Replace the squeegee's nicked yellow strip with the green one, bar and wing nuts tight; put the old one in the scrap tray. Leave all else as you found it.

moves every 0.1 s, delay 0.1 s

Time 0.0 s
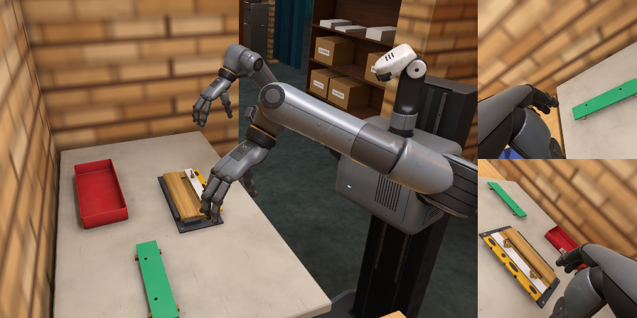C528 R482620551501600500419501441096t517487622i529606624m506607625r482607621e554633601 L499612417500600500581500558096t517513622i529394623m506393625r482393621e596585389

hold
R500499500 L500499500
R500495500e500495500 L500495500e500495500
R500490500e500490500 L500490500e500490500
R501486500e501486500 L501486500e500486500
R501482500e500483500 L501483500e500483500
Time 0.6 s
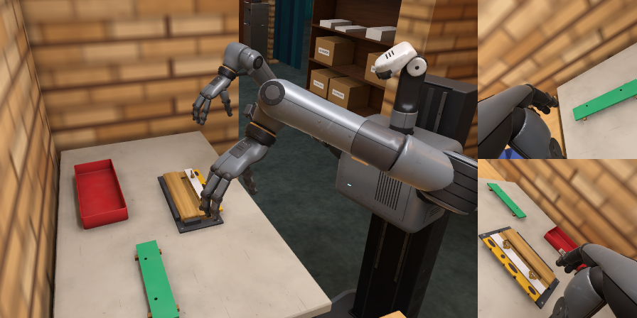C528 R481617551501600500419501441096t517487622i529606624m506607625r482607621e554630601 L499610417500600500581500558096t517513622i529394623m506393625r482393621e596583390

R500478500e499479500 L500478500e500480500
R500475500e498477499 L500474500e500477501
R500474500e498477500 L500474500e500477501
R500477500e499478500 L500477500e500478501
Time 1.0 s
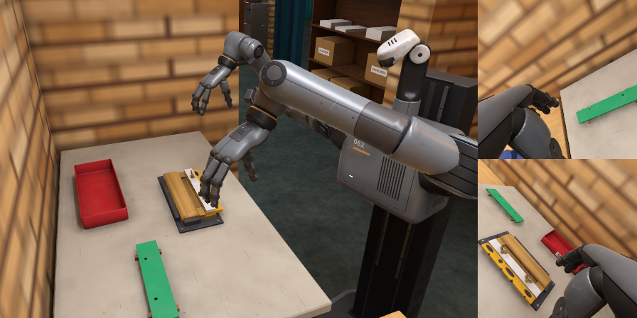C528 R482608551501600500419501441096t517487622i529606624m506607625r482607621e554622601 L499601417500600500581500558096t517513622i529394623m506393625r482393621e596574390

R500480500e500480500 L500480500e500480500
R500480500e500480500 L500480500e500480500
R500481500e501480500 L500481500e500480499
R501480500e501479500 L501480500e500479499
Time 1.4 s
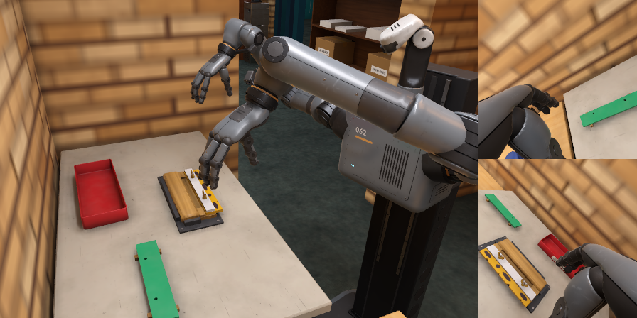C528 R481599551501600500419501441096t517487622i529606624m506607625r482607621e553612601 L499591417500600500581500558096t517513622i529394623m506393625r482393621e596565390

R501479500e501478500 L501479500e500478500
R500477500e500478500 L500478500e500478500
R500477500e499478500 L500477500e500478500
R500477499e500478500 L500477500e500478500
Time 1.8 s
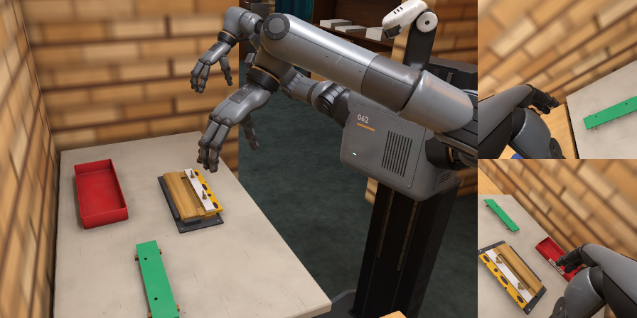C528 R482589551501600500419501441096t517487622i529606624m506607625r482607621e554603601 L499582417500600500581500558096t517513622i529394623m506393625r482393621e596556390

R500480499e501479500 L500479500e500479500
R500479500e500479500 L500479500e500479500
R501479500e500479500 L501479500e500479500
R501480500e501480500 L501480500e501479500
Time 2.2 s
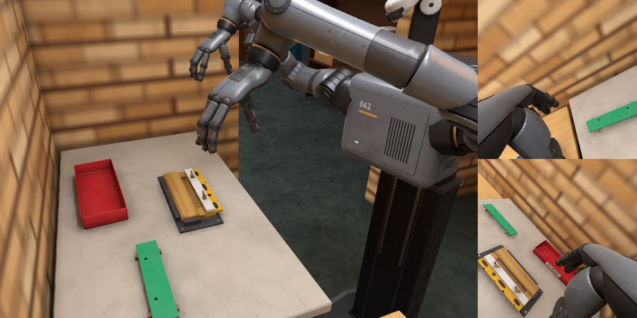C528 R482580551501600500419501441096t517487622i529606624m506607625r482607621e554594601 L499572417500600500581500558096t517513622i529394623m506393625r482393621e596546390

R500480500e500480500 L500480500e500480500
R500480500e500480500 L500480500e500480500
R500480500e500480500 L500481500e500480500
R500480500e500481500 L500480500e500480500
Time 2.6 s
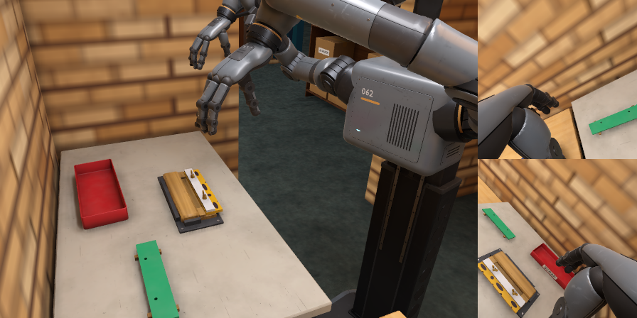C528 R482571551501600500419501441096t517487622i529606624m506607625r482607621e554585601 L499564417500600500581500558096t517513622i529394623m506393625r482393621e596537390

R500479500e500479500 L500478500e500479500
R500479500e501479500 L500479500e500479500
R501479500e500479500 L501480500e500480500
R501480500e500481500 L501481500e500481499
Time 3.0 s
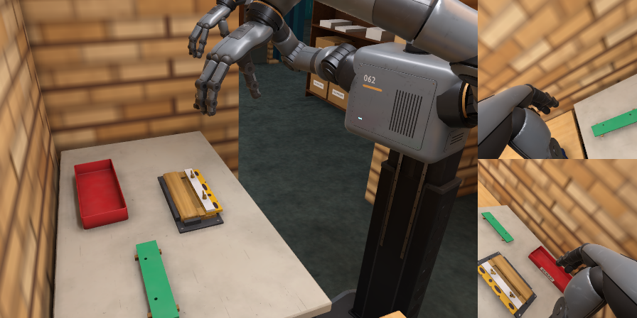C528 R482562551501600500419501441096t517487622i529606624m506607625r482607621e554576601 L499555417500600500581500558096t517513622i529394623m506393625r482393621e596529390

R500484500e502482500 L500484500e500481498
R500489500e503486501 L500489499e500484498
R500494500e503492501 L500494499
Re500498500
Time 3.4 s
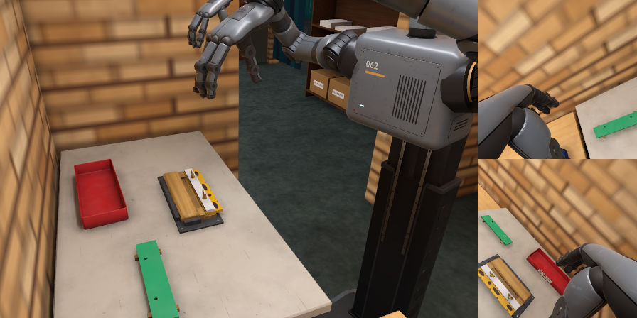C528 R482555551501600500419501441096t517487622i529606624m506607625r482607621e554568601 L499548417500600500581500558096t517513622i529394623m506393625r482393621e596521389

hold
hold
hold
hold
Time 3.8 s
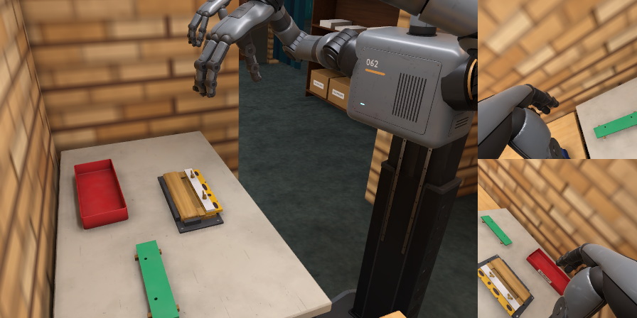C528 R482555551501600500419501441096t517487622i529606624m506607625r482607621e554568601 L499548417500600500581500558096t517513622i529394623m506393625r482393621e596520389

hold
Lm500513500r500505501
Lm500539491r502527499
Li500501500m500557469r505559479
Lm500548455r504560453
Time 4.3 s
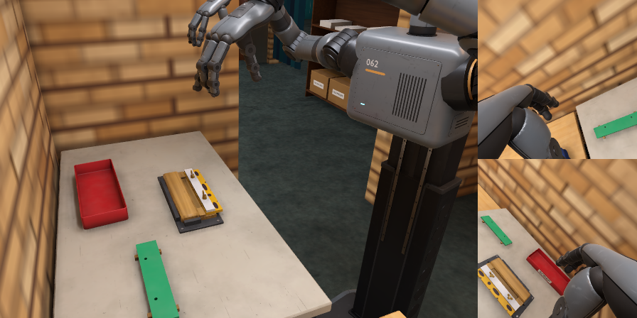C528 R482555551501600500419501441096t517487622i529606624m506607625r482607621e554568601 L499547417500600500581500558089t517513622i529394623m506419621r484410622e596520389

Lm500525460r502537449
hold
Lm500501492r500501487
Lr500500496
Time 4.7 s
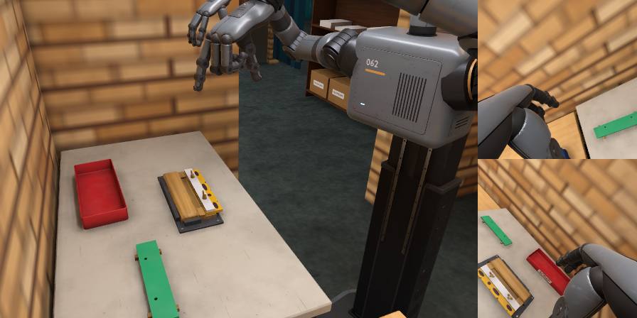C528 R482555551501600500419501441096t517487622i529606624m506607625r482607621e554568601 L499547417500600500581500558071t517513622i529395624m506456576r487460570e596520389

Lr500500498
Rm500487500r500495501
Rm500461491r502473499
Ri500499500m500443469r505441478
Rm500452455r504440453
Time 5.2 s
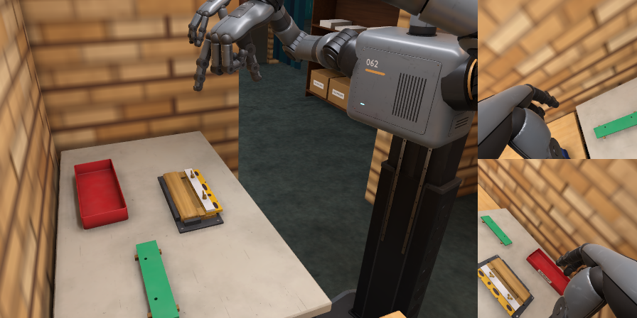C528 R482555551501600500419501441095t517487622i529606624m506592624r483599622e554568601 L499547417500600500581500558071t517513622i529395624m506456575r487460567e596520389

Rm500475460r502463448
hold
Rr500499490
Rr500500496
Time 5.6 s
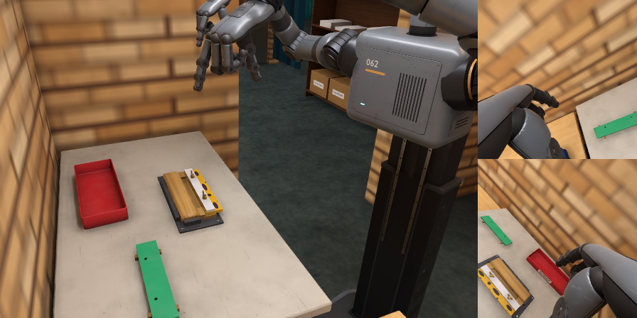C528 R482555551501600500419501441071t517487622i529605624m506544577r487540570e554568601 L499547417500600500581500558071t517513622i529395624m506456575r487460567e596520389

Rm500500499r500500498
L499502502501500501500
L497505507504501502500
L495510512507502502500
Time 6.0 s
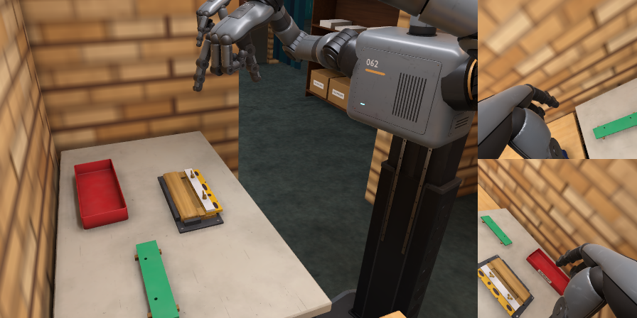C528 R482555551501600500419501441071t517487622i529605624m506544575r487540567e554568601 L498548418499600501581500558071t517513622i529395624m506456575r487460567e596520389

L493515518510503503500
L491519524514503505500
L490520530518503506500
L491519536523503506500
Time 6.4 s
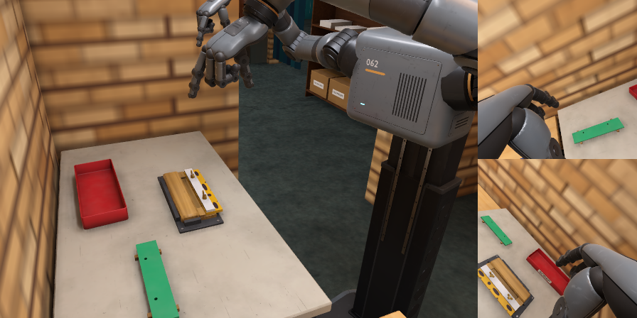C528 R482555551501600500419501441071t517487622i529605624m506544575r487540567e554568601 L495555427493598519584495554071t517513622i529395624m506456575r487460567e594526387

L492518541527503507500
L494515544531502507500e498532491
L497509546536500506500e500535491
L500502545541499506500e503540490
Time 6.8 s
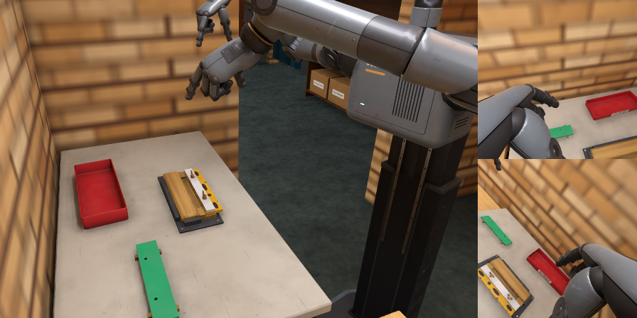C528 R482555551501600500419501441071t517487622i529605624m506544575r487540567e554568601 L491561447486581557587483547071t517513622i529395624m506456575r487460567e593538384

L502493541545497505500
L504483534549495503500
L506474523553494501500
L509464511557493499500e514553497
